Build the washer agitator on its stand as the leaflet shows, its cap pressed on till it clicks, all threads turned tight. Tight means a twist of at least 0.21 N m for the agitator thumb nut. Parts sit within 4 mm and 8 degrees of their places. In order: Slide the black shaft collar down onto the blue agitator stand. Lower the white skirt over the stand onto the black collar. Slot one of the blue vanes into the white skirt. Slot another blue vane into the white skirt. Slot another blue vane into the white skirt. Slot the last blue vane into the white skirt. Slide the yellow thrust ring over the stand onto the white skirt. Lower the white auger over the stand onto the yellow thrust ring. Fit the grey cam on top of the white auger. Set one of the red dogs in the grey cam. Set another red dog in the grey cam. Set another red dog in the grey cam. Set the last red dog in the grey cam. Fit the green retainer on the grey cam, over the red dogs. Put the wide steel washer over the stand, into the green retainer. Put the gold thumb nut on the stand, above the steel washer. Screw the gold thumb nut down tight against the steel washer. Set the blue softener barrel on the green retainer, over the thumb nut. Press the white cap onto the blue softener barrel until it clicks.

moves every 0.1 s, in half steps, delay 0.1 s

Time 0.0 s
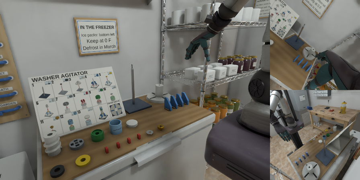C519 R579526446500600500440500580096t515488623i521606624m504606625r487607622l472604602e589443344

hold
Rm500498500
Ri498500500m500481499r500489501l500498501
Ri496500500m500456485r500458494l502476507
Ri495500500m502444462r502436467l506446496
Rm502458456r503448447l507438468
Ri498500500m502481468r502475456l504461454
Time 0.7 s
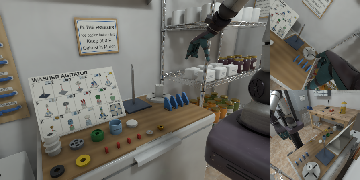C519 R579526446500600500440500580076t515488623i517605624m505553600r488551604l476564606e589443344

Rl502488462
Rm500499493
Rm500500495r500501495l501501494
Rr500500498l500500498 B505500505
Rr500500498 B518501516
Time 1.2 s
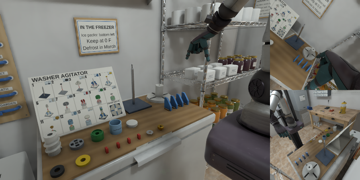C519 R579526446500600500440500580072t515488623i516605624m506544575r490540569l479539560e589443344

R500500502r500500498 B533503529
Rr500500498 B540504535
Rr500501499 B535504532
Rr500501499 B521502519
hold
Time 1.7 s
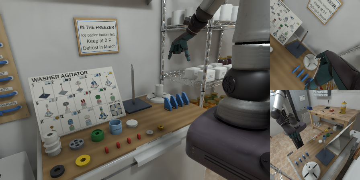C519 R556526456501600500433501574072t515488623i516605624m506544574r490540567l478539560e577443354

hold
hold
R498502502
hold
hold
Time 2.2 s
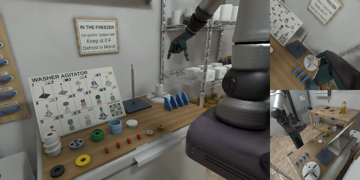C519 R557526455500600500432500574072t515488623i516605624m506544574r490540566l478539560e576443354

hold
hold
R482508482498502500500t500508501i499493501
R460518463496504502500t500512501i499489501
R430530440494506501500t500514501i500487501
R410538422494510499500t500512500i500487500
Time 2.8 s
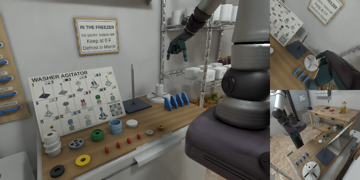C519 R554527453500600499433501574061t515495624i515598625m506544574r490540566l478539560e576443353

R397542412492510497500t500513500i500487500
R392546407491512495500t500505500i500495500
R392548405491512495500t500516499i501485499m500500498r500500498l501500498
R390548405491512495500t500503500i500496500m501500500r501500500l501500500
R390548405491512495500t501514499i501485499m500500498r500500498l500500498
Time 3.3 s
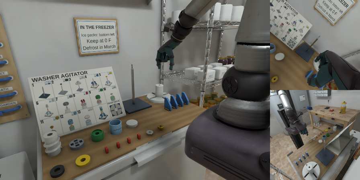C519 R535535437502600494438506579037t515511624i515582625m506544574r490540566l479539559e578443345

R390546407491512495500t500497500i500504500m500500501r500500501l500500501
R390546407492514495500
R390548405492514497500i499508501
R390546405494514499500
R392548405494514501500
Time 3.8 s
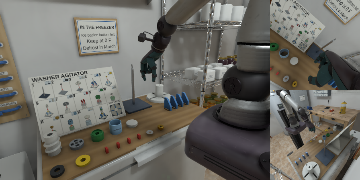C519 R514544418505599488445513583033t515514624i515580625m506544574r490540566l479539559e578443347

R392546405495514506500
R392546405495514508500
R392546405497514512500
R392546405498514514500
R394548406500514518500
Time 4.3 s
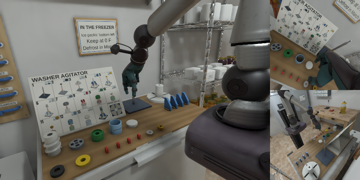C519 R492554399502599484452515587034t515513624i515581626m506544574r490540566l479539560e571444358

R394548406500514522500
R396548404499512524500e402526527
R396546404499512526500e398530517
R396548404499512526500e393536506
R396546404501514528500e388542494
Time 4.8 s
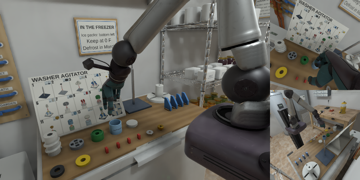C519 R470563381488598484458509590034t515513624i515581626m506544574r490540566l479539560e553448365

R396548404501514528500
R396546404501512528500
R396548404499512526500
R398546406499512524500
R407544413498512520500
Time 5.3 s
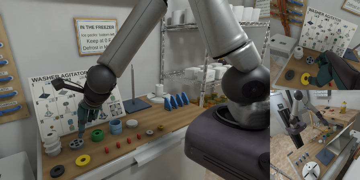C519 R447574360468594486465502594034t515513624i515581626m506544574r490540566l479539560e527460361

R422536427498510516500
R449524452
R473512475
R491502491
hold
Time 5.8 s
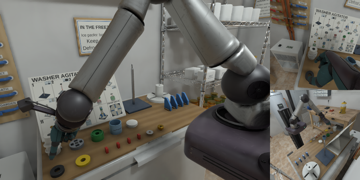C519 R434580349460591487470500595034t515513624i515581626m506544574r490540566l479539560e517467356

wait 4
R504498500
R506496501
hold
hold
hold
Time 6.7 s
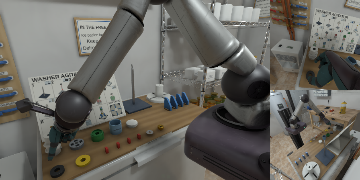C519 R434579349460591487470500595034t515513624i515581626m506544574r490540566l479539560e517467356

hold
R504502498
R504516498e498520502
R504534500e498538502
R502554500e496556502
R502562500e494564499
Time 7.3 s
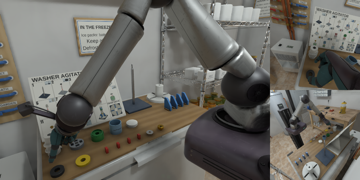C519 R434584349460591487470500595034t515513624i515581626m506544574r490540566l479539560e516471356

R502564500e494564499
R502554500e500558500
R502538500e504544500
Re504526500
hold
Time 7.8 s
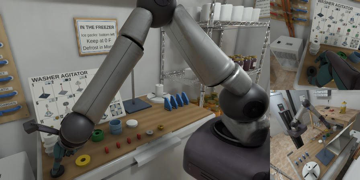C519 R434594349460591487470500595034t515513624i515581626m506544574r490540566l479539560e516481356

hold
hold
R502512500
R500526500500500502500
R500536500
R500538500
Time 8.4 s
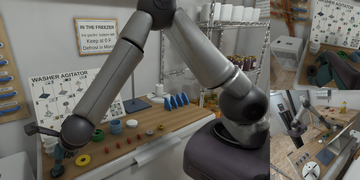C519 R434595349460591487470500595034t515513624i515581626m506544574r490540566l479539560e516483356

hold
R502514500
hold
hold
hold
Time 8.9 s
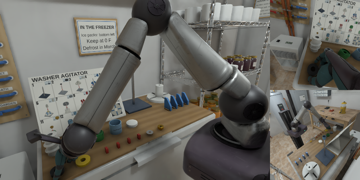C519 R433600349459590488470500596034t515513624i515580626m506544574r490540566l479539560e513485355

Rt500506501i500495500
R502502498
Rt500506500
Ri500494500
Ri500494500
Rt500505500i500494500
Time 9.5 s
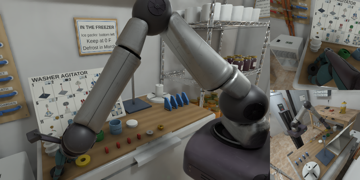C519 R433600349459590487470500595027t515517624i515576626m506544574r490540566l479539560e513485355

Ri500493500
Rt499504500i500492499
Rt499505500
Rt500503500i501493499
Rt500507499i501490498m500500498r500500498l500500498
Rt500509498i501488498m500500497r500500497l501500497
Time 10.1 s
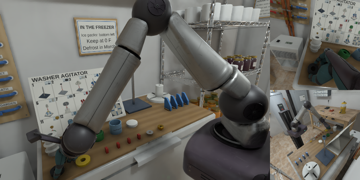C519 R433600349459590487470500596023t515520625i515573626m506544574r490540566l479539560e513485355

R504492500m500500497
R507470507500500498500t500509498m500500497r500500497l501501497
R517448528500498496500m500500497r500500497
R530430558499496494500t501507499i501492499m500500497l500500498
R543428585497492492500t501505499i501494499m500500497r500501497l500500498
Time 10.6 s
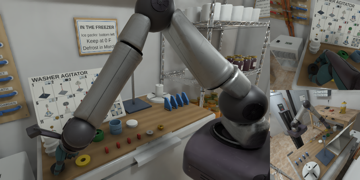C519 R434596351460591487470500595022t515520624i515571626m506544569r490540561l479540555e515483356

R551428602495490489500t501506499r500501498l500501499
R556428613495490487500r500501499
R558428615495492487500m500500501
R557428617496492485500e597456551
R559430617494490485500
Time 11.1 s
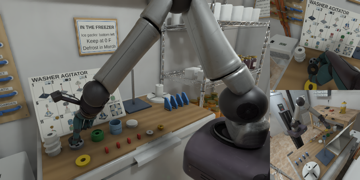C519 R444582371468593483465505593023t515519624i515571626m506544567r490541559l479541554e532471365

R559430617494490485500
R559430617493490487500
R557428617495490489500
R557428617495490491500
R559428617497490494500
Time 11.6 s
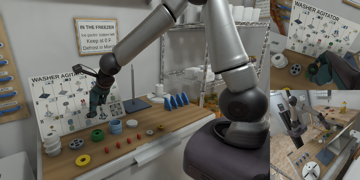C519 R455569394478595477460513591023t515519624i515571626m506544568r490541560l479541554e550465374

R559430617498490496500e575492530
R562430616498490500500
R562430616500490502500
R563430618499490506500
R562430616501490508500
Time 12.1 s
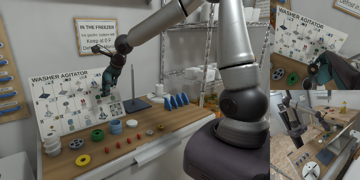C519 R466555417481595474455515588023t515519624i515571626m506544568r490541560l479541554e565464379

R563430618503490512500
R564430616502490514500e569512534
R564430616504490517500e570518540
R564430616504490517500e569524548
R564430616504490517500e567530552
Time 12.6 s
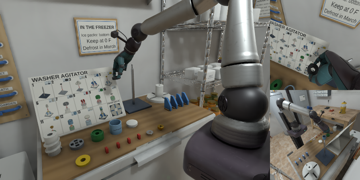C519 R477542440475593474448510585023t515519624i515571626m506544568r490541560l479541554e577465385

R563432618504490515500e562536557
R563438618504490515500
R562450616505490513500
R558468609503492510500
R551484598501494508500
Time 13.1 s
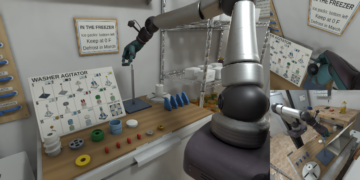C519 R489530463468591475442502581023t515519624i515571626m506544568r490541560l479541554e589472396

R544498579501496506500
R534504560
R522506539
R512502519502498500500
hold
